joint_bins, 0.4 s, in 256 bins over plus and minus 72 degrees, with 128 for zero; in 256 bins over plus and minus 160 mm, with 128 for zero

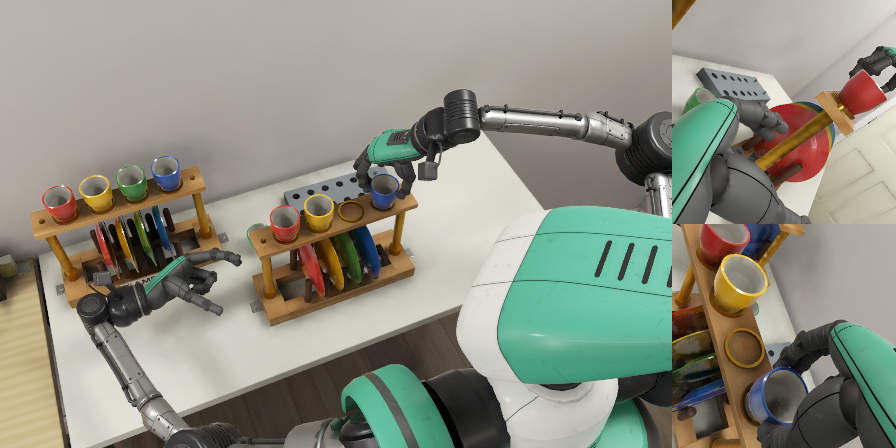R joints 111 37 -83 107 87 -69 29, 480 6 1088, 0 -2 -100, 71 70 -2, 45, tips 14 16 124, 23 76 125, 7 77 125, -10 43 56, -22 42 51. L joints 40 48 -16 57 136 -102 -3, 466 316 984, -57 -82 -6, -82 57 -1, 89, tips 15 6 125, 24 -97 126, 6 -99 125, -10 -40 66, -22 -39 60. Torso joints 238. Base. Camera -152 387 1946, 55 -25 -80, -40 -92 2

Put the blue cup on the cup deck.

129 128 129 128 129 127 128 141 128 123 128 128 133 128 128 133 128 128 127 129 128 128 128 149 124 118 122 109 120 116 212 128 126 127 128 130 128 128 130 128 128 128 127 128 128 128 128 128 128 128
